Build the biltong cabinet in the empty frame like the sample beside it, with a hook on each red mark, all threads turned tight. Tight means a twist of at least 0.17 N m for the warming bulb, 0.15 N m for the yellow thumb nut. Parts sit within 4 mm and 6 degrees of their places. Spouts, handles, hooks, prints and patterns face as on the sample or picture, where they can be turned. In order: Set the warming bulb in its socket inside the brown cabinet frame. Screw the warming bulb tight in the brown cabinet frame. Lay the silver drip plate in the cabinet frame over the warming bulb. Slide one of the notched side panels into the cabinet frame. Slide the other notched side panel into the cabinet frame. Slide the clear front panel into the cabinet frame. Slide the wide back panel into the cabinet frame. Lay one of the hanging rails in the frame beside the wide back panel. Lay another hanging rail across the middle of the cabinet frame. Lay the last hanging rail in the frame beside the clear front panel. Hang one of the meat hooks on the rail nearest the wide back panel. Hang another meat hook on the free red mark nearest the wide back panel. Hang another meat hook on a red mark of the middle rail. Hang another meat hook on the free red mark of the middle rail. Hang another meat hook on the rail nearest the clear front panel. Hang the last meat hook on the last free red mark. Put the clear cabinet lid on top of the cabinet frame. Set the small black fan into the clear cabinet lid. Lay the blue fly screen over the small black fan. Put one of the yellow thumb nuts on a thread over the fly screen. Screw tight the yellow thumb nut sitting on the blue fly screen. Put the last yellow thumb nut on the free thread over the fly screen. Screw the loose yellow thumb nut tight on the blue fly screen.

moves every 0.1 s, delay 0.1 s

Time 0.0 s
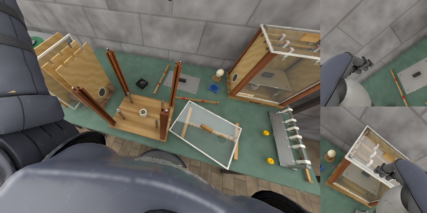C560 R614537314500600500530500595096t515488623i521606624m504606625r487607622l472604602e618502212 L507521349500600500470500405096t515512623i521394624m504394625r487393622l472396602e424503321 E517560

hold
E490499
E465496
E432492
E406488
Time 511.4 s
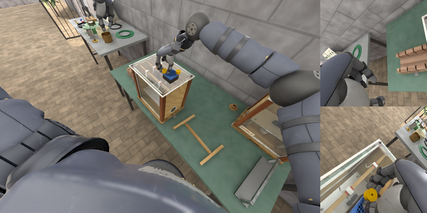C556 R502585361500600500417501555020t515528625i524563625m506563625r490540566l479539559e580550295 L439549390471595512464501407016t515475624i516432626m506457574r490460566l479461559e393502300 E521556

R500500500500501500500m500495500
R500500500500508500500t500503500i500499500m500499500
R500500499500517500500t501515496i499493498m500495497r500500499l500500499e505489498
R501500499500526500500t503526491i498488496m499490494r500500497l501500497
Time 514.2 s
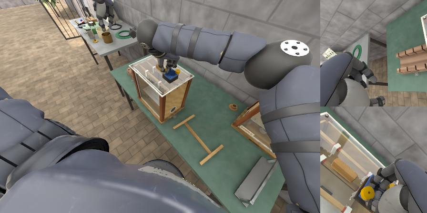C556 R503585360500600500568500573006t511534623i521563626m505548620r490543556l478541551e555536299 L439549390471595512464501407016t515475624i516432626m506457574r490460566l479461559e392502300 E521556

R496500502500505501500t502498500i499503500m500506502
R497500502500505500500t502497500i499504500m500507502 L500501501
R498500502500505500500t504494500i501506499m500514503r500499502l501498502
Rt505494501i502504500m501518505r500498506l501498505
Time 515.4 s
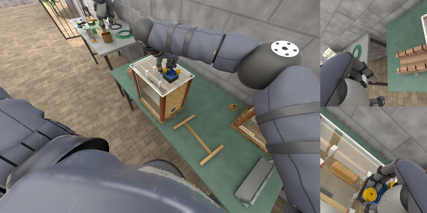C556 R503585361500600500575500566026t515526624i524567625m506567625r490539565l479539558e552536299 L439550390471595512464500407016t515475624i516432626m506457574r490460566l479461559e393502300 E521556

Rr500501501l500500501
hold
hold
R493500511
R489499517
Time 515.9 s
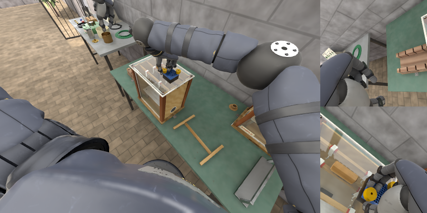C556 R502585361500600500575500566026t515527624i524567625m506567625r490540566l478539559e551536299 L439550390471595512464500407016t515475624i516432626m506457574r490460566l479461559e393502300 E521556

R492499511 L499500500
R497499503500500500500
hold
hold
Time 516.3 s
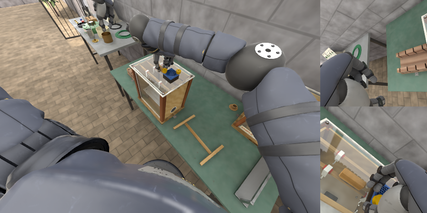C556 R500585365500600500575500566026t515527624i524567625m506567625r490540566l478539559e545537299 L439550390471595512464500407016t515475624i516432626m506457574r490460566l479461559e393502299 E521556

R501500500
hold
R503500497500495500500 L499500500
R509500489500485501500
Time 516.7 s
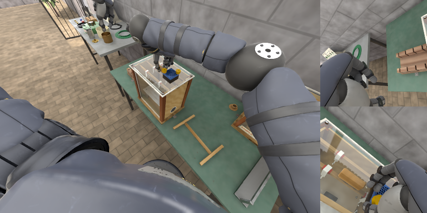C556 R500585365500600500574500567026t515527624i524567625m506567625r490540566l478539559e545537299 L439550390471595512464501407016t515475624i516432626m506457574r490460566l479461559e393502300 E521556

R512500488500473501500e547494498
R508500493500461501500e549496495
R503500497500454500500e545502494 L502499499
R500500499500451500500
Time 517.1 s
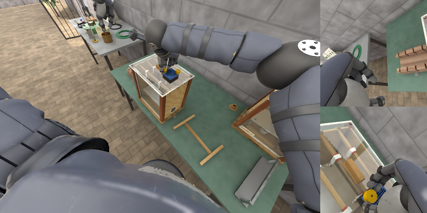C556 R502585362499600500537500593026t515526624i524567625m506567625r490540566l478539559e562535298 L439549390471595512464501407016t515475624i516432626m506457574r490460566l479461559e392502300 E521556

R499501501500451500500
R498500501500451501500e530514493
R499500500500452501500
R500499500500454501500
